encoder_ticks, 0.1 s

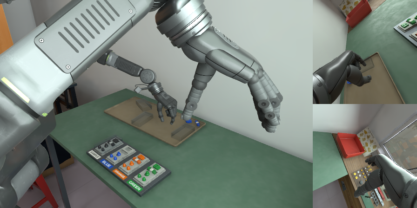R joints 119 32 -78 75 -101 93 -138, 580 -179 472, 0 0 -100, 100 0 0, 96, tips 15 -12 123, 21 106 124, 4 106 125, -13 107 122, -28 104 102. L joints 86 91 -104 99 110 -32 -36, 418 461 78, 4 -2 -100, -87 48 -4, 22, tips 15 -21 124, 15 -72 125, 6 -44 74, -10 -40 66, -22 -40 59. Torso joints 254. Base. Camera 529 -522 661, -14 88 -45, 99 14 -3
3404,2415,1159,2905,897,3102,472,96,15,-12,123,21,106,124,4,106,125,-13,107,122,-28,104,102,3023,3079,867,3173,3304,1679,1636,22,15,-21,124,15,-72,125,6,-44,74,-10,-40,66,-22,-40,59,254,0,0,2048

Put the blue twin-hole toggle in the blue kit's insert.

3404,2415,1159,2904,897,3102,472,96,15,-12,123,21,106,124,4,106,125,-13,107,122,-28,104,102,3014,3056,880,3147,3059,1724,2010,21,14,-22,124,15,-72,125,6,-44,75,-10,-40,66,-22,-40,59,254,0,0,2048
